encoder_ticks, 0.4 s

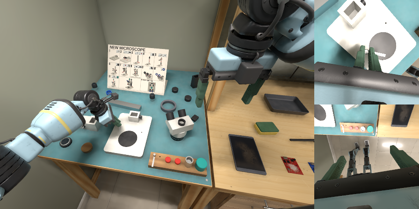R joints 107 42 -62 116 -75 115 -103, 386 -194 417, 0 0 -100, 0 -100 0, 110. L joints 73 21 -59 58 -107 70 132, 616 138 90, 13 -40 -91, -96 -29 -1, 10. Torso joints 484. Base. Head -6 43. Camera 138 -8 651, 72 -7 -69, -10 -100 0
3267,2530,1338,3363,1189,3354,874,110,2878,2289,1376,2707,836,2844,3553,10,484,0,0,2048,1983,2542

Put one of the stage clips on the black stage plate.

3267,2530,1337,3363,1189,3354,874,110,2876,2259,1376,2624,832,2808,3523,6,484,0,0,2048,1983,2542
